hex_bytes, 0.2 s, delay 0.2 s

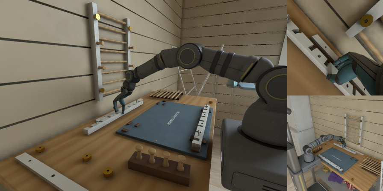R -129 284 747, 13 99 -7, -88 14 45, 23, tips 14 23 105, 18 58 107, 3 59 106. Base. Camera 309, 0 24 97, 100 0 0

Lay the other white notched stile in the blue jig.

8017F37A9800800800E6A800800800800800800800800800800800800
